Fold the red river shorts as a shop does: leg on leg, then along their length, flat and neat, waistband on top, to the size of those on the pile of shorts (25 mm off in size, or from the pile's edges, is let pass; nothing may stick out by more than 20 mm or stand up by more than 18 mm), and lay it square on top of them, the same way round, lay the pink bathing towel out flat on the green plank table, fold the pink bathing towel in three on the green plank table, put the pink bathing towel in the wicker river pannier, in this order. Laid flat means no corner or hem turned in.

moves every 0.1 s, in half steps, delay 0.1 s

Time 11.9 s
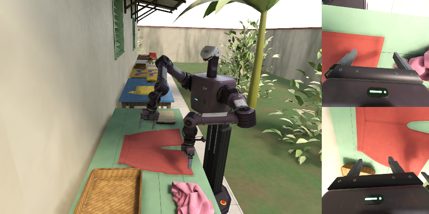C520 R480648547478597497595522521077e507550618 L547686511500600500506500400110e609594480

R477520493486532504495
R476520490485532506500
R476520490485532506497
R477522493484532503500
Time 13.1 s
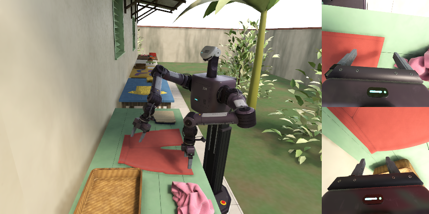C520 R463664540462592489578525443058e500566614 L547686511500600500506500400110e609594480

R478526495486532504500
R478526495485532506500
R478526495485532506495
R478526495485532506500e495552488
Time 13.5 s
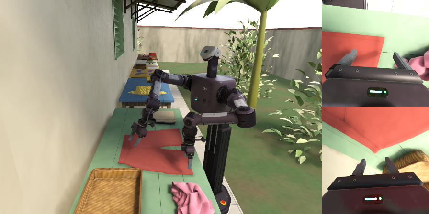C520 R458671538456589490560520423053e499574611 L547686511500600500506500400110e609594480

R478528495486532504497e495560490
R475530498486532504500
R478530497485532506497
R480530496485532506500
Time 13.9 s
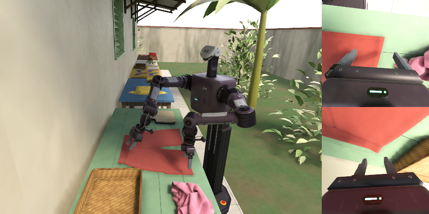C520 R452678536451587492538513408047e498584609 L547686511500600500506500400110e609594480

R480528496486532504500
R482526498486530504500
R484524499488526505497
R487518500491520503500
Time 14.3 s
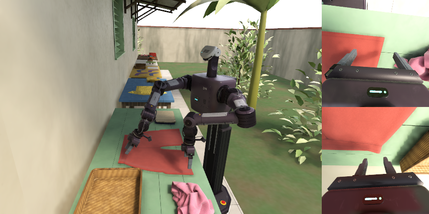C520 R448684535447585495514504401044e501593604 L547686511500600500506500400110e609594480

R493510502493512502500
R497504503497506501500
hold
hold
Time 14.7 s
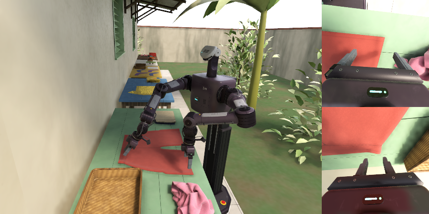C520 R446687534446584497506500400044e503597602 L547686511500600500506500400110e609594480

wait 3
R503496505
R502494507
R502496507
hold
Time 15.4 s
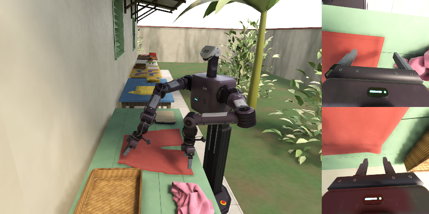C520 R446686535446584497506500400044e503597602 L547686511500600500506500400110e609594480

hold
R499502504 L502504501500500500489
R496508505 L504510501500500500464
R494514504 L506518500
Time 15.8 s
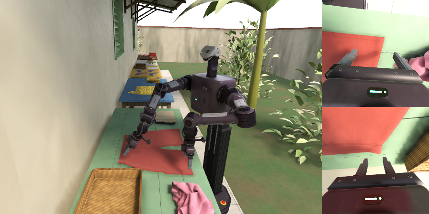C520 R445687535446584497506500400044e503597602 L547687511500600500506500400110e609594480

R490518505 L509526499500500500460
R490522505 L507532498498500499460
R490526505 L504534499498500499464
R490530505 L504534501
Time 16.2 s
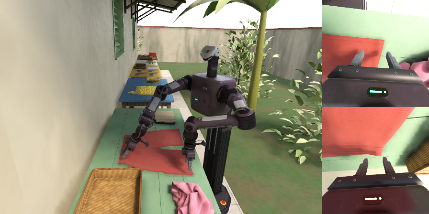C520 R443692535446584497506500400044e505601601 L548693510500600500506500400059e609596481

R494532504 L501532503
R495530503497500501500e523544488 L501530503
R497526503e522544490 L501528503
R498520508 L501522503
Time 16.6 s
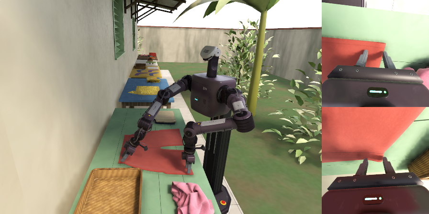C520 R441699535446584497506500400044e509608598 L548701510501600500506500400044e608600481

R502512507 L501514503
R504504506
R504500506
hold
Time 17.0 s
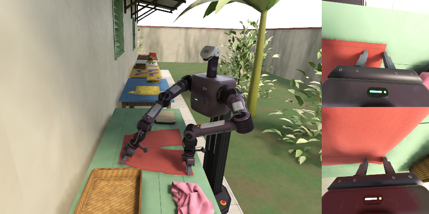C520 R441702535445584496506500400044e511612598 L548704510500600500506500400044e608601481

L499498502
hold
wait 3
R502500507 L501502503
R503502509 L501504504
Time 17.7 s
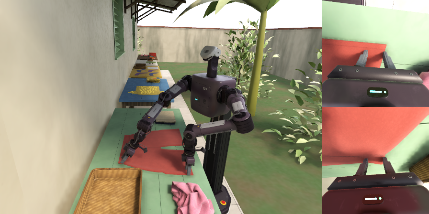C520 R441702535445584496506500400044e511612597 L548704510500600500506500400044e607601481

R503504509 L501504504
R501506509 L501506504
hold
hold
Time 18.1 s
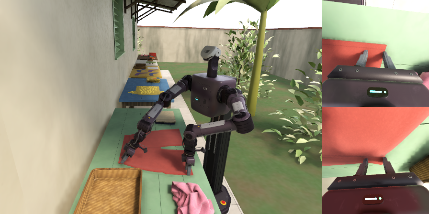C520 R441703535445583496506499400044e512613597 L548704510500600500506500400044e607602481

R504504508501500498493 L501504503500500500493
R503504509501500498490 L501502503500500500490
L501502504
R503504511 L500502506498500499490
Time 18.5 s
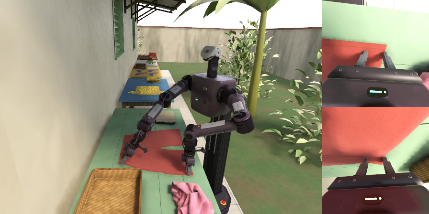C520 R441703535445584497506500400038e512613597 L548704510500600500506500400038e608602481

R503504511498500499490 L502502507498500499491
R502504513500500500490 L501502509500500500490
R503504511500500500496 L501502509500500500490
R503504511501500498490 L502502507
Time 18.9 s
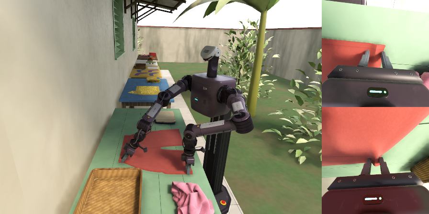C520 R441703536445583497506500400022e509612599 L548704511500600500506500400034e607602481

R503504511 L502502507500500500490e489496503
R503504511500500500494 L502502507501500498490
R502504513 L502502507501500498490
R503504511500500500496 L502502507498500499493
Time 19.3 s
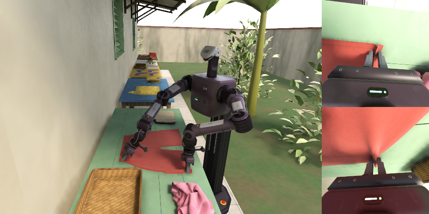C520 R441702537445583497506500400011e508611600 L548704513500600500506500400012e606601482

R502504513 L502502507
R500504513 L501502509
R500504513 L503502509
R501504515 L503502509
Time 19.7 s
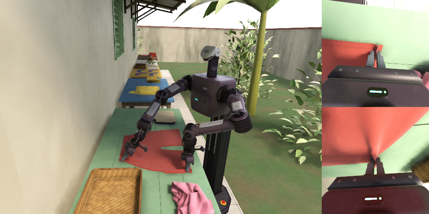C520 R441702538445583496506500400007e506610602 L548704513500600499506499400007e605601482

R501504515 L503502509
R500504513 L503502509
R501504511 L502502507
hold
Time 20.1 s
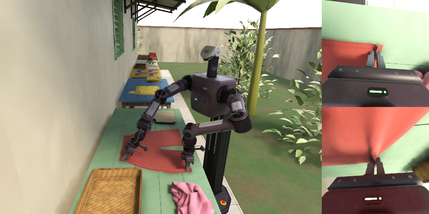C520 R441702539445583496506499400007e504609603 L548704514500600499506499400007e605601482

hold
R501504509501500498500
hold
hold
R499500508 L503496505
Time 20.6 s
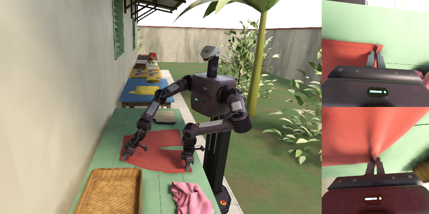C520 R441702539445584496506499400007e504609604 L548704514500600499506499400007e605601482

R499496510 L502486507
R501490511 L501472509
R501482509 L500460513
R502478507 L499456515
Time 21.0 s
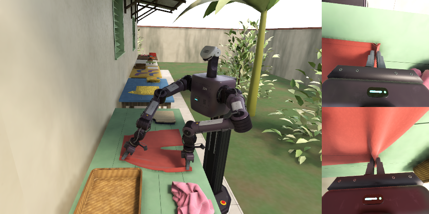C520 R441701540446584496506500400007e503608605 L548700516500600500506500400007e605600482

R502478507 L501454517
R500480506 L500452519
R499484508 L499454521e485470501
R502486507 L498456525e480462502
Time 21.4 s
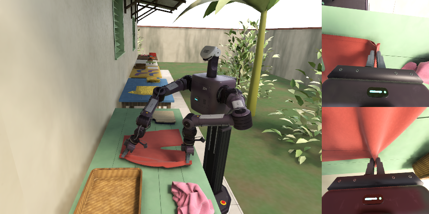C520 R441697541446584496506500400007e501605606 L548690519500600500506500400007e605597481

R500484506e502498494 L498454527e480460504
R502486507 L499456529e477458507
R501488509 L500458532e476456509
R502488507 L500460534e475458511
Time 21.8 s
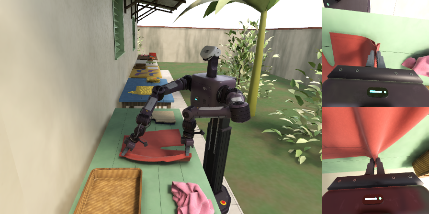C520 R441695541446584497506500400007e500603608 L547680525500600500506500400007e602588482

R502488507 L497462535e475460511
R502488507 L499464535e474458515
R502486507 L498466537e476454515
R501488509 L498470539e473462519
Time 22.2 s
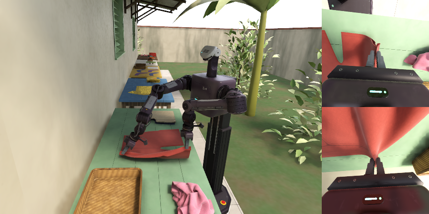C520 R441692542446584497506500400007e498601609 L546672532500600499506499400007e597578485

R501490509 L497470541e474472517
R502490507 L496472543e474480515
R502488507 L498474544e471482518
R502490507 L498476544e472474522
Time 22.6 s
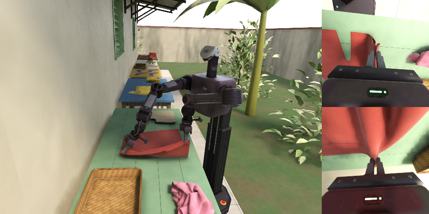C520 R441690543446584496506500400007e497600611 L546666541500600499506499400007e591571489

R502492507 L499480542e475466524
R502494507 L500486534e479480518
L499490521e486492510
R501498503 L501496511
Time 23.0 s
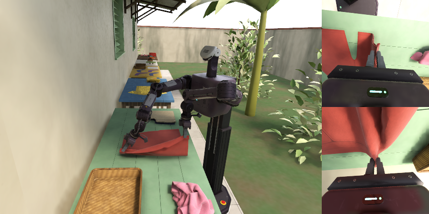C520 R441689544446584496506500400007e496598612 L545662548500600499506499400007e585565493

hold
hold
hold
L501498503
hold
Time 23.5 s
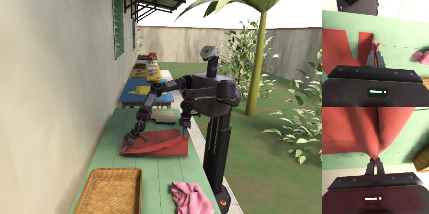C520 R441689544446584497506500400007e496598612 L545662549500600500506500400007e585565494

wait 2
B499498500
B495492500
B490481500
B484470500
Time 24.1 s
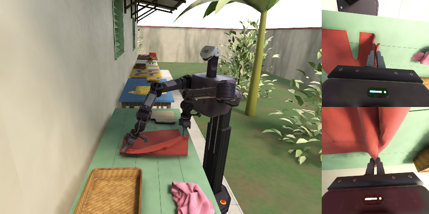C520 R441689546446584497506500400007e496598614 L545662551500600500506500400007e585565496

B478461499
R500496513 B474454499
B472449499
B470446500
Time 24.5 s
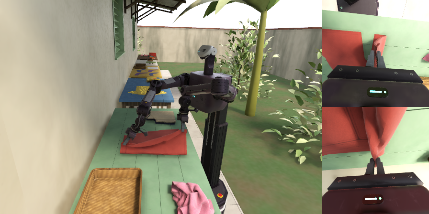C520 R439688569446584497506500400007e495598633 L544661573500600499505499400007e583564515

B470446500
B471448500
B474453499
B478459499
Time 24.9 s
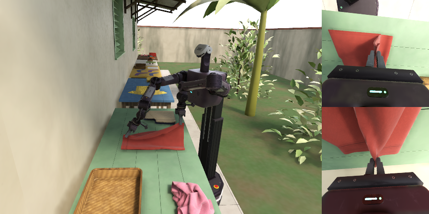C520 R438689596446584497506500400007e494598660 L542662600500600499505499400007e582565542

B482467500
B487477500
B493489500
L506500496502500501500
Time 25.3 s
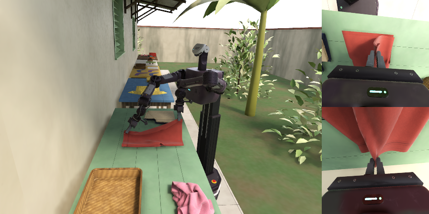C520 R437689611446584496506499400007e493598677 L541661616500600499505499400007e581565559

hold
hold
hold
hold
